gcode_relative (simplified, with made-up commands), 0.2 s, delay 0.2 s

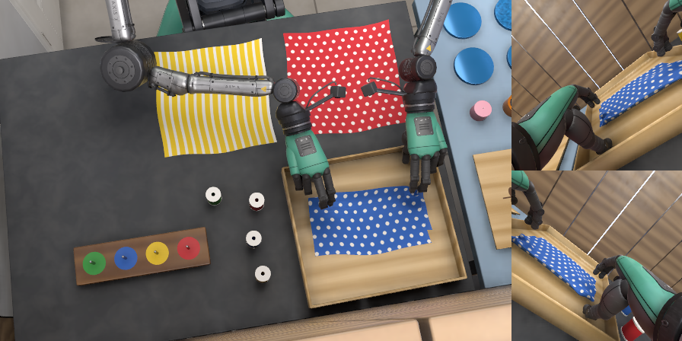R 652 57 51, 55 2 -83, 83 3 56, 64, tips 15 5 124, 24 84 125, 6 84 125, -10 40 66, -21 39 60. L 671 254 49, 55 -9 -83, -82 14 -55, 72, tips 15 2 123, 24 -84 125, 6 -84 125, -10 -40 66, -21 -39 59. Base. Camera 879 -151 1327, -23 7 -97, 26 97 1

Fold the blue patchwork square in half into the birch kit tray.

T1 G91 G1 X-18.2 Y0.2 Z26.7 A0.1 B3.9 C-0.1 S62.3
T2 G91 G1 X-17.7 Y-0.1 Z26.3 A0.6 B4.0 C-0.3 S64.8
T2 M100 (thumb) -0.9 -8.0 0.7
